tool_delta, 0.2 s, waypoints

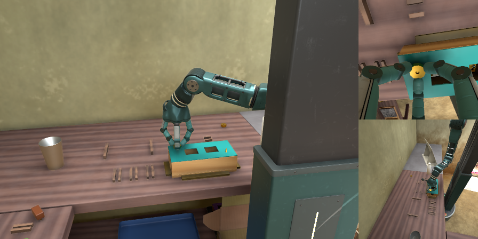R -18 452 846, -1 100 0, 87 1 -50, 22, tips 0 -21 151, 16 9 150, -16 9 150. Base. Camera 534, -1 39 92, 100 3 0

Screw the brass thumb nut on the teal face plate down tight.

R501500501499500536484t500507497i491496496m509495496 B500500500
